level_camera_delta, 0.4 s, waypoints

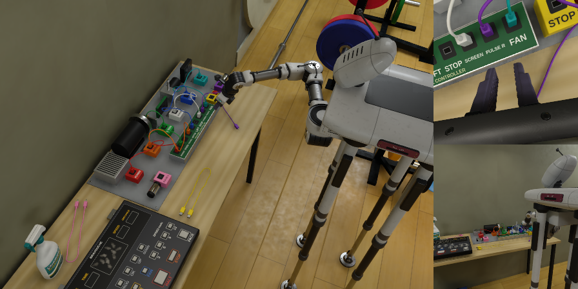R 66 1461 1547, -35 91 21, 53 1 85, 23. Base. Camera 2415, 3 75 66, 100 -4 0

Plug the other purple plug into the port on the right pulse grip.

R525500500461526450500 B500501500
